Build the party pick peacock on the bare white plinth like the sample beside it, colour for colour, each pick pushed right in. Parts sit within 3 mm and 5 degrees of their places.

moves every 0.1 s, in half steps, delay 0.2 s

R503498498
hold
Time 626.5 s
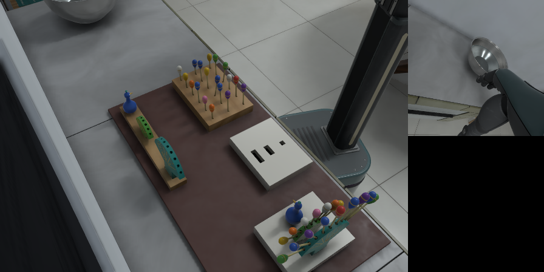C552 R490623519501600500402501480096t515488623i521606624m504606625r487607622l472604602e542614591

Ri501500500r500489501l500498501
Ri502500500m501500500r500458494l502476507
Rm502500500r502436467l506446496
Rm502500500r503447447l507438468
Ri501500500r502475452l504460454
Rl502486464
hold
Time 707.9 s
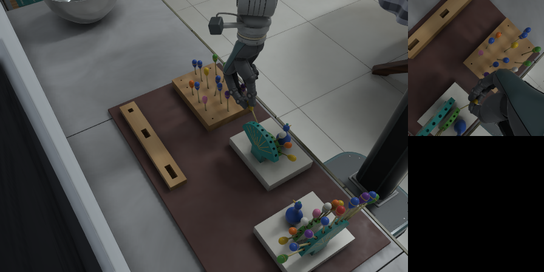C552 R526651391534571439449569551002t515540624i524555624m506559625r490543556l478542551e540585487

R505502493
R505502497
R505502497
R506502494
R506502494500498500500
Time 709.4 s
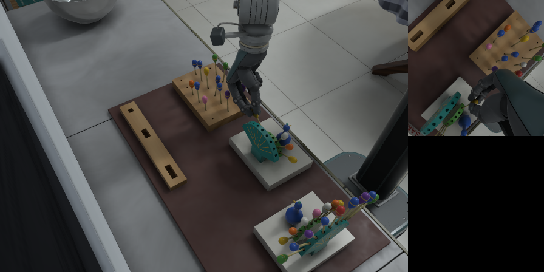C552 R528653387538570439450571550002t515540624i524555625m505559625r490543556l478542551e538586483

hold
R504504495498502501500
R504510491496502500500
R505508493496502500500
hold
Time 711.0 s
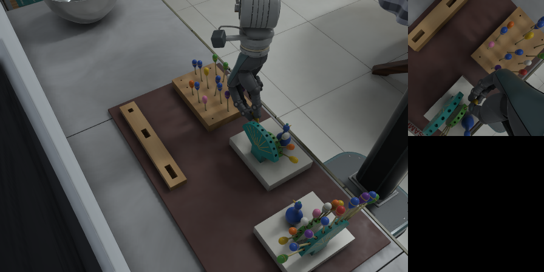C552 R528654385536568436450572549002t515540623i524554624m505558624r490543556l478542551e538587482

hold
R509506495501500502500
R507508496504500502500
R506508499
R506508499503500501500
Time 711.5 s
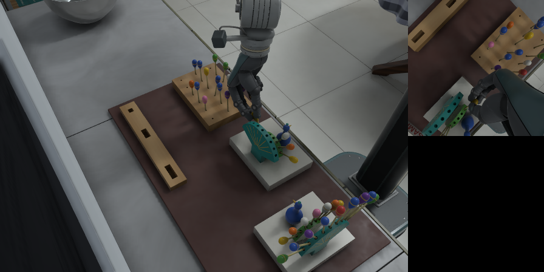C552 R528654386536569437450571549001t515540623i524554624m505558624r490543556l478542551e538587482

hold
R507506496
hold
Rm500489494
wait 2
R508506498t499509497i499497499m500492496
R507504500t500503499i500499500m500497499
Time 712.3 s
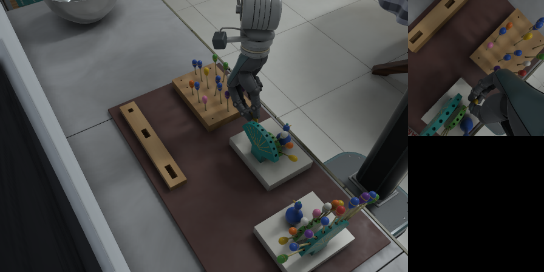C552 R528655386535570438449570550001t515540623i524555625m505559624r490543556l478542551e538587482

Rt500499500i500501500m500500501
R506502499t500498500i500501500m500501500
Rt500498500i500502500m500501500
R501500502t500498500i500503500m500502499
Rt500498500i500503500m500502500
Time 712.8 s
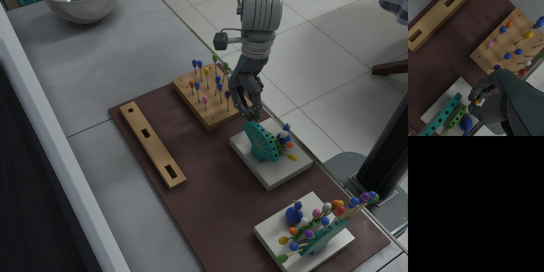C552 R529656386535570438449570550005t515538624i524556625m505560625r490543556l478542551e538587482

R500498504
R499494510t500498500i500502500r500499502l500499501
R496486516t500497500i500502500m501500500r500497503l501497503
R489478525501500502500t500497500i500502500r500498506l500499504
R479466535504494507500r500499504l500499503
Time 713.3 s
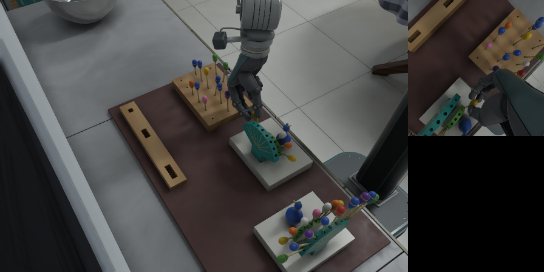C552 R528655387535570438449570550011t515535624i524559625m505563625r490542556l478542551e538587483

R469458543508488509500t500498501i500502501r500500503l500501504e513480527
R472466536509486511500r500500502l501499504
R479478524509486511500r500500502l501499504
R482484517509486511500r500500502
R481484515509486511500r500500502
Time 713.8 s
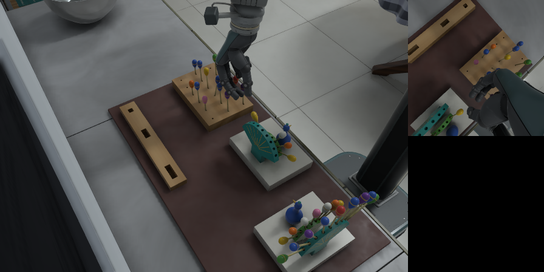C552 R522648397535574443442565549016t515532624i524562626m506563625r490540562l478540557e541584490

R483488514509486511500r500500502
R486490512510486513500r500500502
R485492511510484513500
R485492511510484513500
R477492513511482515500
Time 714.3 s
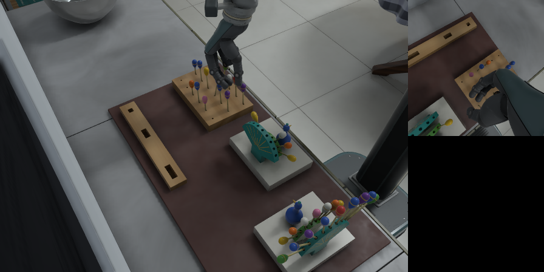C552 R516645401534582454429554545016t515531625i524563626m506563625r490540565l479539559e542582491

R472494516513476518500
R470498520515474522500
R470500520516474521500
R471504519516474521500
R470510517515474522500e502496503
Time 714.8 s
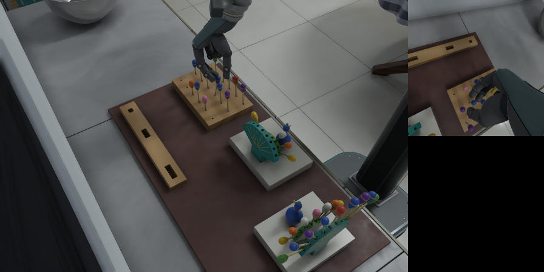C552 R509644406528591470414538534016t515531625i524563626m506563625r490540566l479539559e542581491

R473514518515474522500
R475516517516474521500
R480516514514476520500
R487512510512478516500
R491510508512482516500
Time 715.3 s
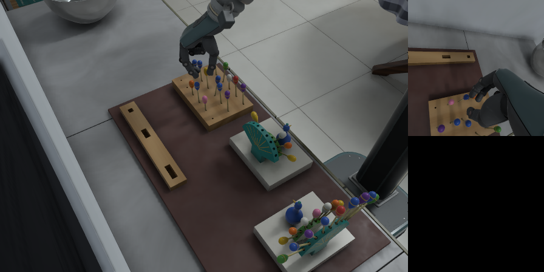C552 R500647412515598489403517515016t515531625i524563626m506563625r490540566l479539559e542581491

R489510509511484515500
R489516509506488510500
R489518509
R494512506
R498504501
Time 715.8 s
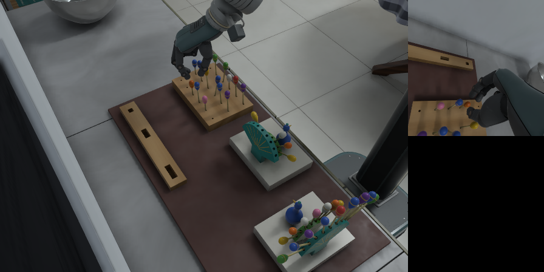C552 R495651415503600499400503499016t515531625i524563626m506563625r490540566l479539559e543583493

hold
hold
R504508500498500501500
R505516501496500500500
R505522501
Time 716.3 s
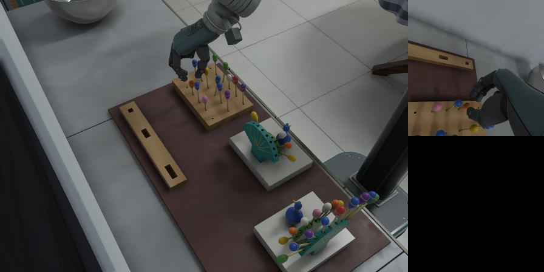C552 R494653416502600499400502499016t515531625i524563626m506563625r490540566l479539559e543583493

R506520499t500504500i500496500m500498501
R505518497t500506500i500494500m500496501
R503512498i500493500
Rt500506500i500493500m500494500
Ri500493499m500494499
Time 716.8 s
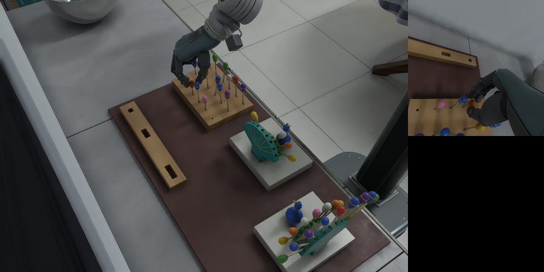C552 R494658416502600497400502499011t515534625i524560626m506561626r490540566l479539559e542586493

Rt501505498i499497498m500497498
Rt501512496i498496498m500496497r500501498l500500498
Rt502519492i498495497m499493496r500500497l501500497
Ri498493497
R502490499i498491497m499491496r500500497l501501497
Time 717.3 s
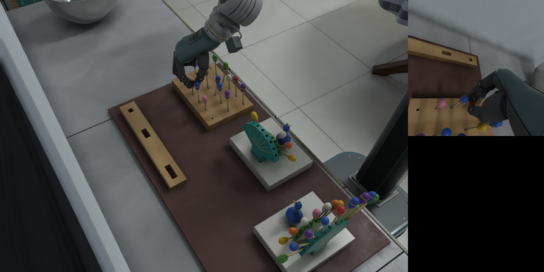C552 R494659416502600497400502499004t515537625i524555625m506558625r490540566l479539559e542586493

R502482499t502515494m500490495r500500497e503486501
R503472501l500500498e504484502
R506462499498498501500r500500497l500500498
R520444495495496499500
R539432492492492498500t501515494r500501497l500501498
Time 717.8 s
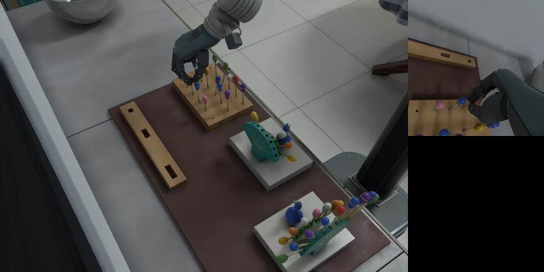C552 R494656416502600497400502499002t515539624i524554625m506558625r490540561l479540555e543584494

R543438491487488498500
R540454493485488497500t501513496i499495498m500491497r500501498l500501498
R535464494483486498500t501515495i499494498m500490496
R534462492483486498500r500501499l500501499
R547456485479482496500
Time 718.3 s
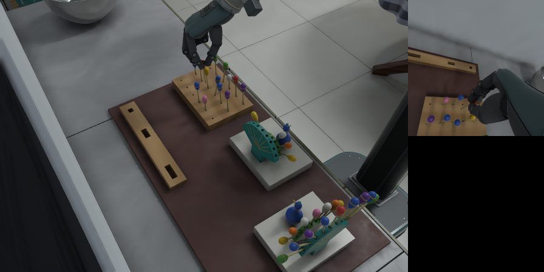C552 R502641414504599488400503491002t515539624i524553625m506558625r490541558l479541552e547582501

R560452475475478496500i498494497r499501499
R564466466473478497500e522506531
R559488457475478496500
R550516446475478496500
R545538437472478495500
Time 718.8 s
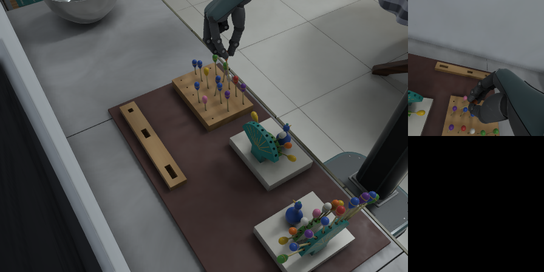C552 R515630408511594469404502473002t515539624i524553625m506558626r490542556l478541551e553584510

R540552433472478495500
R537558435475478496500
R531554445483486498500
R524544461e480514472
R516524479497498499500e489506485
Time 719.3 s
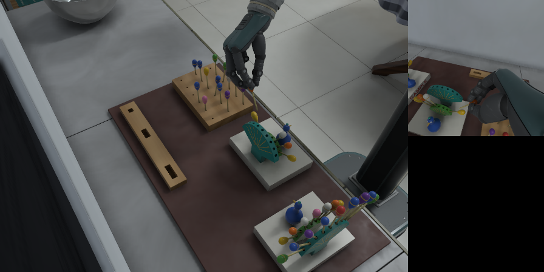C552 R527640391523584450411497454002t515539624i524553625m507558626r490542556l478541551e550589507

Re498500497
Rt501516494m499489494r500501499
hold
hold
hold
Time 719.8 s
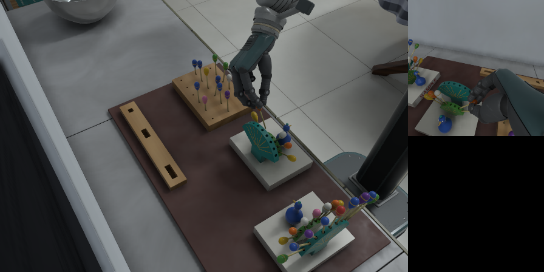C552 R530645386525582448412496452002t515539624i524553625m506558626r490542556l478541551e547591504

R501500497
hold
R502500499
hold
hold
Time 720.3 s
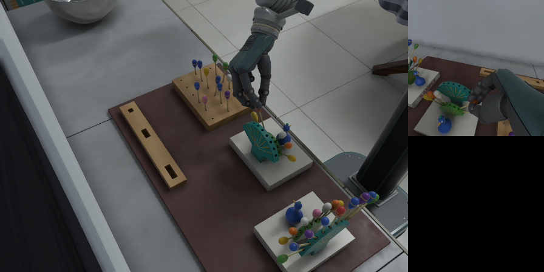C552 R530646386525582448412496452001t515539624i524553625m506558625r490543556l478542551e547591503

R504502495502502503500
R508504493503502505500
R509504492
R506504494
R504504495
R505502497
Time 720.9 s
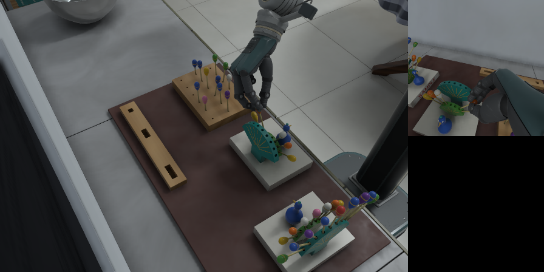C552 R531647385523583449412495453001t515539624i524553625m506558625r490543556l478542551e546591502

R505502497
R504504495
R504504495
R505504497
R507506496
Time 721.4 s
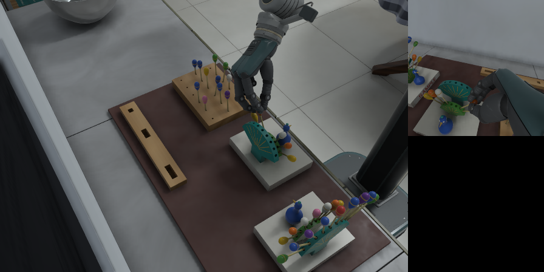C552 R531648385522583449412495453001t515539624i524553625m506558625r490543556l478542551e546592501

Ri498495498
R506506494
hold
R505506497
R505506497
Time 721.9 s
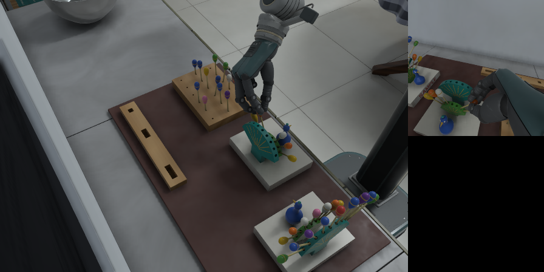C552 R531648384522583449412495453001t515539624i524553625m506558625r490543556l478542551e545592501

hold
R505504497
R505504497
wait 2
R503504498499500498500
R503508498498500497500
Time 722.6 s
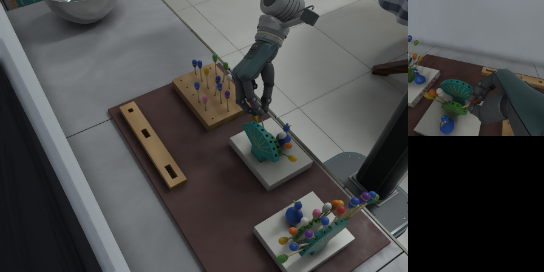C552 R531649384522583449412495453001t515539624i524553625m506558625r490543556l478542551e545593500

R503508498498500497500
R505508497
R505508497499500498500t500516493
hold
R503506498
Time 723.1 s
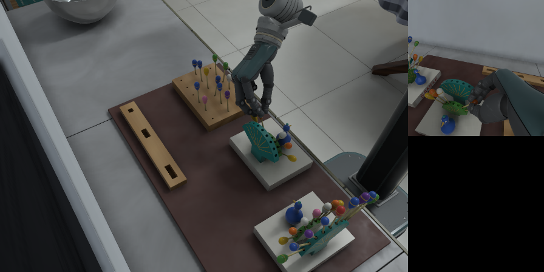C552 R532649383524582448412496453001t515539624i524553625m506558625r490543556l478542551e545593500

R503506498
R503506498499500498500
hold
hold
R506506499500500500500
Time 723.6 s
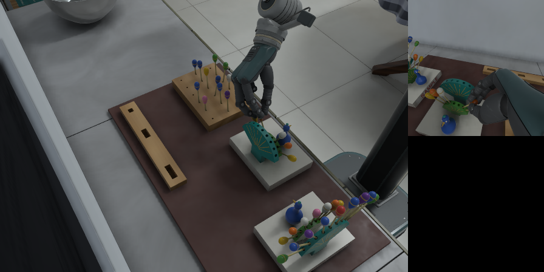C552 R532650383525581447412496453001t515539624i524553625m506558625r490543556l478542551e545594500

hold
R505504497
hold
R503504498
R505504497
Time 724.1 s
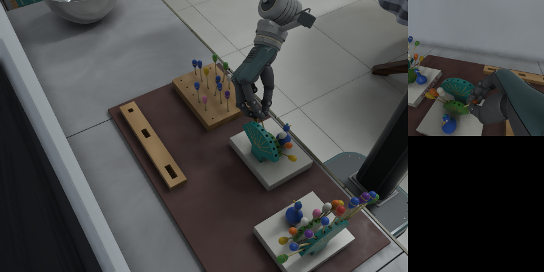C552 R532651383525581447412496453001t515539624i524553625m506558625r490543556l478542551e545594500

R505506497
Rt500515494
R505506497
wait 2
R505504497t500508498i500498500m500494498
R506502499t500501500i500500501m500499500
Rt500499500i500501500m500501500
Rt500499500i500502500m500502500
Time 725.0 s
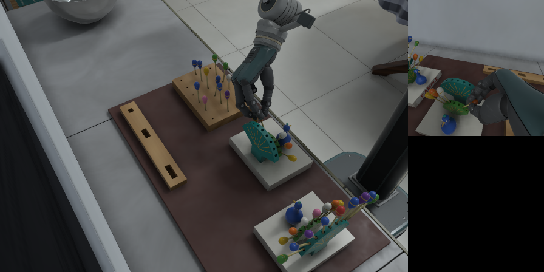C552 R532651383525581446412496453002t514539624i524553625m506558625r490543556l478542551e545594500

R503502498t500498499i500503499m500502499
R502500499t500498500i500504500m500502500
R499498503t500496500i500504500m500503500
R497492506t500497500
R495482512t500497500i500504500m500501500r500499502l501498502
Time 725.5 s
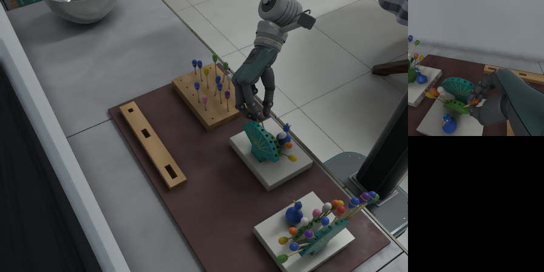C552 R532651383525581447412496453008t514536624i524556625m506561625r490543556l478542551e545595500

R492476518m500499500r500498506l501498506
R482476524t501498501r500499505l500499504
R469482527505502501500r500499503l500499503e513480518
R469490522511506503500r500498503l500500502
R476496514518510503500r500498504
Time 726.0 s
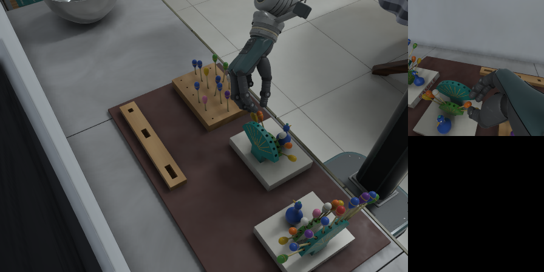C552 R529647387525581447412496453015t514532624i524561625m506563625r490541561l479540555e548592504

R479498512524512505500r500499503
R478498510525512507500r500500502l500500502
R469500515527514507500r500501501
R461500520530516508500r500501501
R464500518527514507500r500501501l501500501
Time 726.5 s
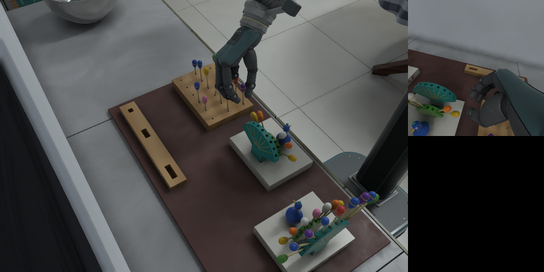C552 R521646392518589459408500460016t515531625i524562625m506562625r490539565l478539558e547588502

R473502513524512505500e489478472
R479502512521512504500
R478502510521512504500
R469508515524512505500
R463516516525512507500
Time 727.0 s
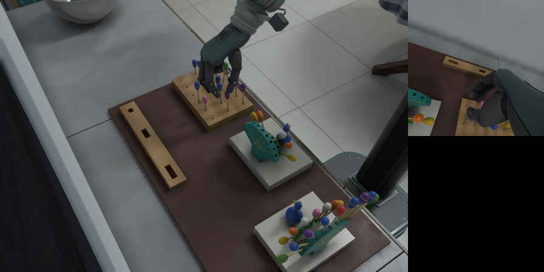C552 R511647397509598480404503472016t515531625i524562625m506562625r490540566l479539559e543582494

R468524516519510505500
R479526512
R492516507504502502500
hold
hold
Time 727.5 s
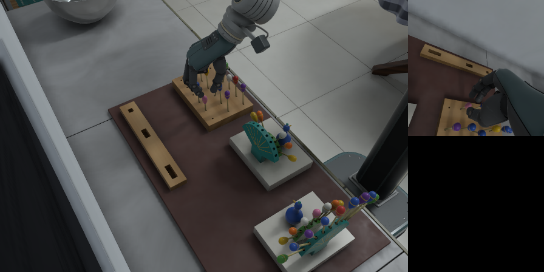C552 R502652402504600496402503481016t515531625i524562625m506562625r490540566l479539559e541581487

hold
R502500499
hold
R503504501
R504510502497500499500
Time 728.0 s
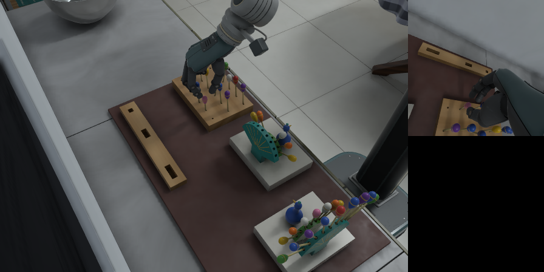C552 R502653402503600497402502481016t515531625i524562625m506562625r490540566l479539559e540582487

R504518502
R503520501
R503518498t500506500i500496500m501495500
R505514497e499498498
R503508498t500506500i500496500m500495500
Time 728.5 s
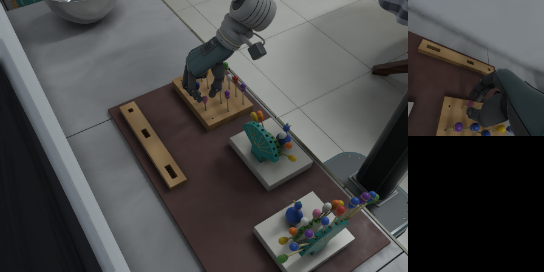C552 R502657403504600496402503481016t515531625i524562625m506562625r490540566l479539559e540584487

Rt500506500i500495500m500494500
R503500501t500501500i499500500
Rt500504498i499498499m500499499
Rt501511496i498495498m500498498r500500498l500500499
Rt502518493i498491497m499497497r500500497l500500497
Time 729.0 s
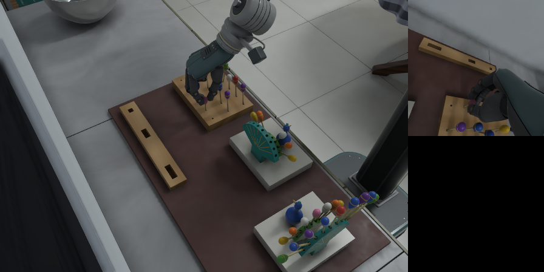C552 R502659403504600496402503481006t515536625i524559626m507554626r490540566l479539559e540583487

R503494498t503518494i498490497m499494497
R502486499t503517494r500500497
R502476499i498488495r500500497l501501498
R501468502i498487495m500498499l501501498
R507454496501498502500t503514495r500500497l501501498
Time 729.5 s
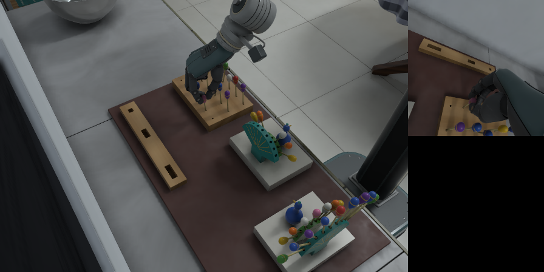C552 R502657403504600496402503481000t514541624i524560626m506552623r490540562l479539556e540583487

R521436484501496502500i497487495l500500498
R537426468499490503500r500501497l500500498
R550430455500484504500e503464485
R562442446503480505500m501500500r500501498l500501498e500464475
R568452442503478505500e497470467
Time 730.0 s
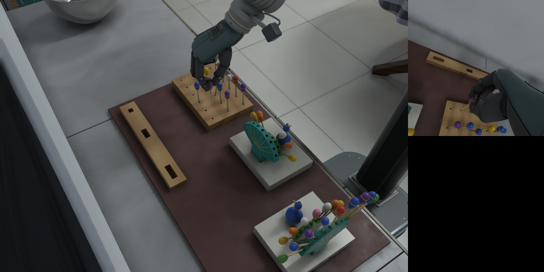C552 R507642398502600495403501476000t513541624i524560626m505551623r490541559l479540553e541578487

R572468440502480503500t505514495i497486495r500501498e496476461
R574486437500482504500i497488496m500500501l500501499e493480451
R576506436500480504500e490490446
R574522437500478504500i497486495m500501501r499501499e490498441
R564530447499482503500
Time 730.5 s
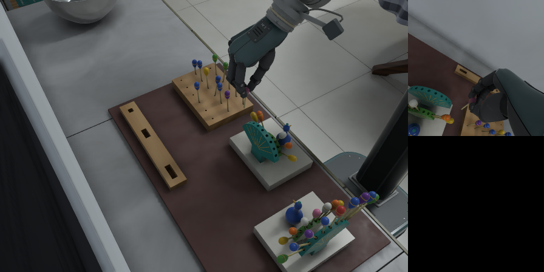C552 R525634383498600497409497458000t514541624i524560626m506552623r490542556l478542551e541570477

R549532461500490500500
R530522476500496500500
R515510489
Rt504513495i497485494r500501500
hold
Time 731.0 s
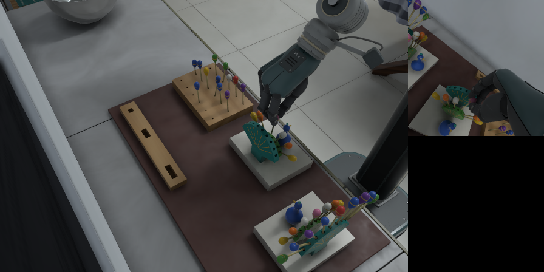C552 R538641372496600497414496449000t514541624i524560626m506552624r490543556l478542551e539571463

hold
R501504506488500500500i498486495
R502508512478500499500
R502508512i497485495
R504506502495500499500i496484494
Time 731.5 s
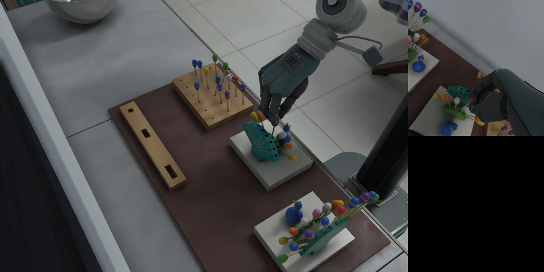C552 R538641373497600492414493449000t514541624i525560626m506552624r490543556l478542551e538572465

R504504495
R502504496t504511496i496486494m500502501
R502504499
R503506501t504508497i496488495m500503501
R503506501i497489496m500504502
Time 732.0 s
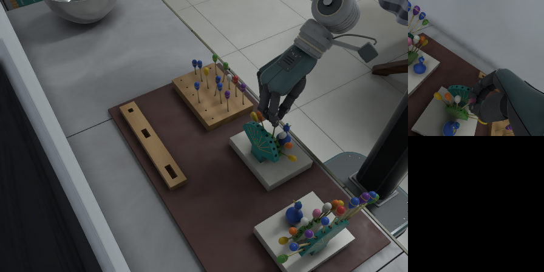C552 R538643373498599487414492449000t514541624i525559626m506552624r490543556l478542551e538575469

Ri497488496
R504504500t505510497i497487496
R503506498t505512496i497487495m500499500
R502506499t505513495i498486494m500498499
R502506499t505514495i498485494
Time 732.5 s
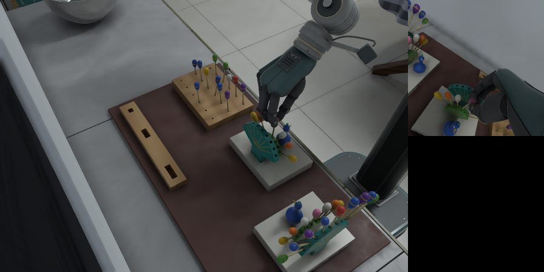C552 R538644373498599487414491449002t514540624i524560626m506555625r490543556l478542551e538576469

R503506501
hold
R504506500
R503506498e500500496
R502506499e501496497
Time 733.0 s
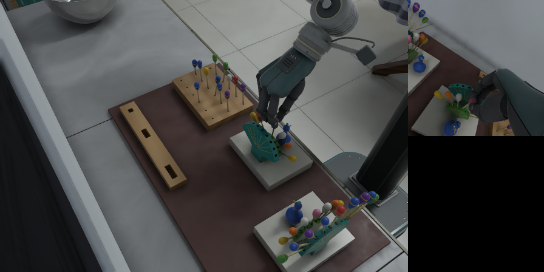C552 R538644373498599487414491450001t514540624i525559625m506554625r490543556l478542551e537576469

hold
hold
hold
R504504500501500502500
R506504499503500501500
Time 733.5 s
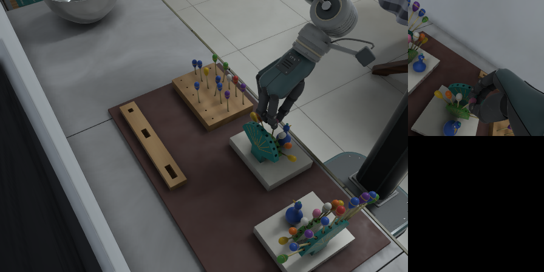C552 R538645373498599487414492450001t514540624i525559625m506554625r490543556l478542551e538576468

hold
R503504498
R502506499
hold
hold
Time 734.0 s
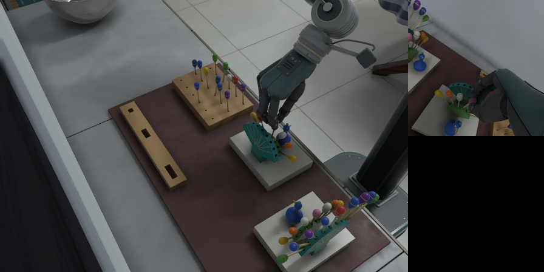C552 R538645373498599488414492450001t514540624i525559625m506554625r490543556l478542551e537576468

hold
R504504500
R504504500
R502504499
R502504499
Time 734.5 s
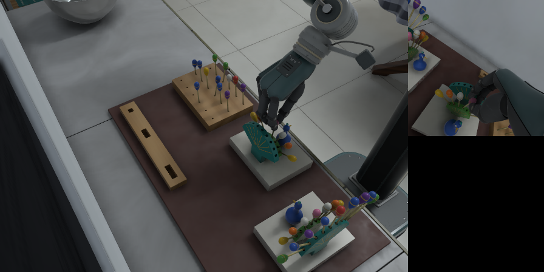C552 R538646373498599488414492450001t514540624i525559625m506554625r490543556l478542551e537576468

Rt506514495i496485494
R504504500
hold
R503504498
R503504498
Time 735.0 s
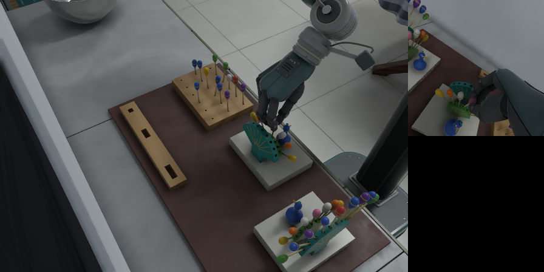C552 R538647373498599488414492450001t515540624i524559625m506554625r490543556l478542551e537576467

R503504501
R503504501
R504506500
R503506498
hold
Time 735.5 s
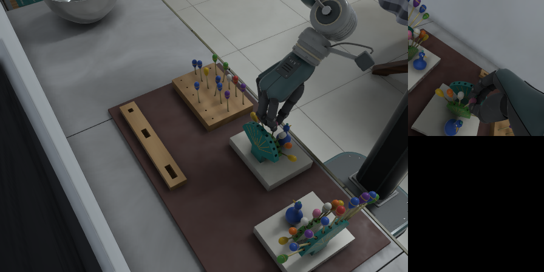C552 R538647373497599488414492450001t515540624i524559625m506554625r490543556l478542551e537577467

hold
hold
hold
R503506501502500499500
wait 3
Rt503507498i498493498m501500500
